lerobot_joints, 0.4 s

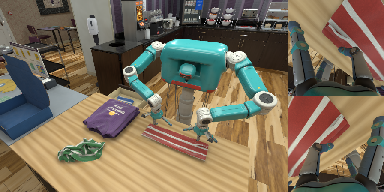R joints 67 27 -77 83 -94 85 67, 400 -82 864, -26 0 -97, -97 -1 26, 54, tips 0 -17 123, 96 0 109, 0 50 123, -96 0 109. L joints 58 44 -71 95 -96 87 61, 393 199 862, -27 -1 -96, 96 2 -27, 53, tips 0 17 123, 94 0 110, 0 -49 123, -96 0 109. Torso joints 509. Base. Camera 1112 249 1590, -71 -44 -55, -51 86 -2
{"right_j1.pos": 67.1, "right_j2.pos": 26.7, "right_j3.pos": -76.8, "right_j4.pos": 83.1, "right_j5.pos": -94.1, "right_j6.pos": 85.1, "right_j7.pos": 67.0, "right_grip.pos": 43, "right_thumb_x.pos": 0.0, "right_thumb_y.pos": -17.5, "right_thumb_z.pos": 123.1, "right_index_x.pos": 95.7, "right_index_y.pos": 0.0, "right_index_z.pos": 108.6, "right_middle_x.pos": 0.0, "right_middle_y.pos": 50.2, "right_middle_z.pos": 123.0, "right_ring_x.pos": -96.1, "right_ring_y.pos": 0.0, "right_ring_z.pos": 108.5, "left_j1.pos": 58.2, "left_j2.pos": 44.3, "left_j3.pos": -70.9, "left_j4.pos": 94.8, "left_j5.pos": -96.3, "left_j6.pos": 86.9, "left_j7.pos": 61.0, "left_grip.pos": 42, "left_thumb_x.pos": 0.0, "left_thumb_y.pos": 17.4, "left_thumb_z.pos": 123.3, "left_index_x.pos": 94.5, "left_index_y.pos": 0.0, "left_index_z.pos": 110.2, "left_middle_x.pos": 0.0, "left_middle_y.pos": -48.7, "left_middle_z.pos": 123.0, "left_ring_x.pos": -96.1, "left_ring_y.pos": 0.0, "left_ring_z.pos": 108.7, "t1.pos": 509.1, "forward.pos": 0.0, "left.pos": 0.0, "turn_left.pos": 0.0}

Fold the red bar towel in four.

{"right_j1.pos": 66.5, "right_j2.pos": 31.5, "right_j3.pos": -76.2, "right_j4.pos": 84.4, "right_j5.pos": -93.2, "right_j6.pos": 85.3, "right_j7.pos": 63.3, "right_grip.pos": 29, "right_thumb_x.pos": 0.0, "right_thumb_y.pos": -17.5, "right_thumb_z.pos": 123.1, "right_index_x.pos": 96.0, "right_index_y.pos": 0.0, "right_index_z.pos": 108.3, "right_middle_x.pos": 0.0, "right_middle_y.pos": 30.7, "right_middle_z.pos": 123.0, "right_ring_x.pos": -95.9, "right_ring_y.pos": 0.0, "right_ring_z.pos": 108.3, "left_j1.pos": 57.5, "left_j2.pos": 48.6, "left_j3.pos": -70.0, "left_j4.pos": 94.2, "left_j5.pos": -95.1, "left_j6.pos": 86.9, "left_j7.pos": 56.1, "left_grip.pos": 28, "left_thumb_x.pos": 0.0, "left_thumb_y.pos": 17.5, "left_thumb_z.pos": 123.3, "left_index_x.pos": 96.2, "left_index_y.pos": 0.0, "left_index_z.pos": 108.8, "left_middle_x.pos": 0.0, "left_middle_y.pos": -29.9, "left_middle_z.pos": 123.1, "left_ring_x.pos": -96.5, "left_ring_y.pos": 0.0, "left_ring_z.pos": 108.5, "t1.pos": 509.1, "forward.pos": 0.0, "left.pos": 0.0, "turn_left.pos": 0.0}
